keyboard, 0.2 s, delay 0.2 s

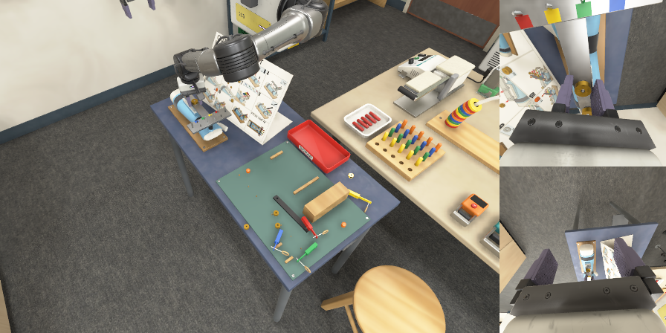R -445 586 1227, 0 100 0, 76 0 64, 94. L -221 787 911, 0 100 0, -96 0 -28, 32. Base. Camera 927, 0 80 60, 100 1 0

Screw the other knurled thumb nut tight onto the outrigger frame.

L> x32
